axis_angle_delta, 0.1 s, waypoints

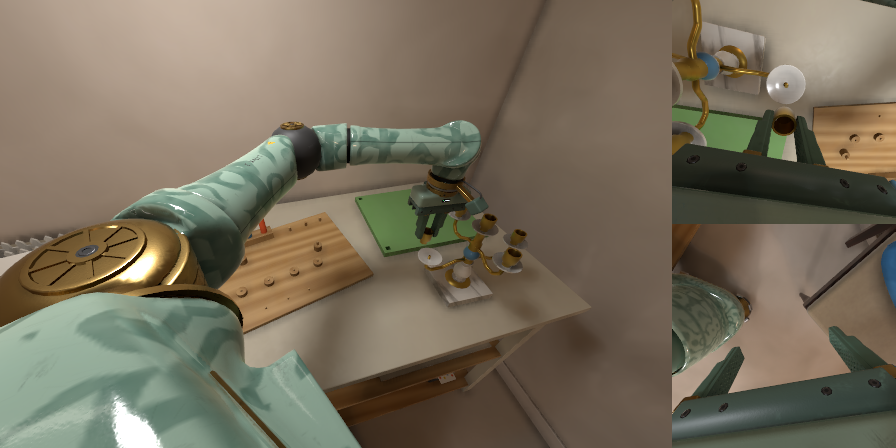R 304 -399 772, 0 0 -100, 58 -82 0, 110. L 553 251 997, -1 0 -100, -88 48 1, 27. Base. Head 50 41. Camera 117 65 1390, 48 58 -66, 77 -64 0

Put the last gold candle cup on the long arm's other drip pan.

right position: 0.0 0.0 0.0; rotation: -0.15 -0.33 -0.93 0.6
left position: 0.3 -0.5 0.1; rotation: -0.41 -0.31 0.86 0.1; gripper: 1.7
base: 0.0 0.0 -0.1
head: -0.2 0.0
